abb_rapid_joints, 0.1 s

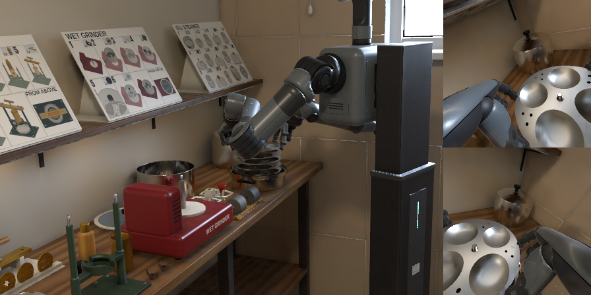R joints 18 28 -59 127 -5 -100 110, 447 -23 954, 13 34 -93, 80 -59 -10, 43, tips 12 2 123, 27 89 125, 6 35 76, -13 40 67. L joints 17 48 -33 123 37 -70 43, 523 137 956, -11 -17 -98, -97 23 7, 43, tips 12 -3 123, 28 -90 125, 6 -35 77, -13 -41 66. Torso joints 729. Base. Camera -1095 1672 1473, 72 -65 -22, -68 -74 -4
T_ROB_R: MoveAbsJ [18.2,28.2,-59.0,126.8,-5.5,-100.5,110.0], vmax, fine, tool0;
T_ROB_R: g_MoveTo 43.4;
T_ROB_R: Set_thumb [12.3,2.2,122.8];
T_ROB_R: Set_index [27.5,89.4,124.8];
T_ROB_R: Set_middle [5.6,34.7,76.4];
T_ROB_R: Set_ring [-13.1,40.4,66.7];
T_ROB_L: MoveAbsJ [16.8,47.5,-33.1,122.7,36.9,-70.4,42.9], vmax, fine, tool0;
T_ROB_L: g_MoveTo 43.1;
T_ROB_L: Set_thumb [12.0,-2.9,123.0];
T_ROB_L: Set_index [27.5,-90.1,124.6];
T_ROB_L: Set_middle [5.6,-34.9,76.6];
T_ROB_L: Set_ring [-13.1,-40.6,66.2];
Set_torso [729.3];
Set_base [0.0,0.0,0.0];

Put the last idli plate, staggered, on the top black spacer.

T_ROB_R: MoveAbsJ [17.8,28.4,-59.3,126.6,-5.9,-99.7,110.2], vmax, fine, tool0;
T_ROB_R: g_MoveTo 41.1;
T_ROB_R: Set_thumb [17.9,3.4,123.5];
T_ROB_R: Set_index [26.5,87.0,125.0];
T_ROB_R: Set_ring [-13.2,40.4,66.8];
T_ROB_L: MoveAbsJ [16.5,47.4,-33.3,122.6,36.9,-69.8,42.8], vmax, fine, tool0;
T_ROB_L: g_MoveTo 41.1;
T_ROB_L: Set_thumb [17.8,-3.5,123.6];
T_ROB_L: Set_index [27.0,-88.0,125.0];
T_ROB_L: Set_middle [5.6,-34.9,76.7];
T_ROB_L: Set_ring [-13.2,-40.5,66.3];
